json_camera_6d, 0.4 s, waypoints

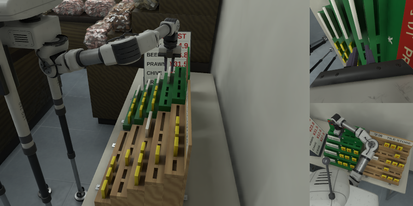R 74 -180 1244, -2 84 54, 99 7 -8, 22. Base. Camera 783, 3 -84 -54
{"arm": {"position": [0.074, -0.180, 1.244], "rotation": [0.108, -0.538, 0.836, 0.994, 0.075, -0.080], "gripper": 0.022}, "base": [0.000, 0.000, 0.000]}

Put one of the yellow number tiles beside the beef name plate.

{"arm": {"position": [0.057, -0.098, 1.112], "rotation": [0.108, -0.536, 0.838, 0.994, 0.078, -0.078], "gripper": 0.022}, "base": [0.000, 0.000, 0.000]}
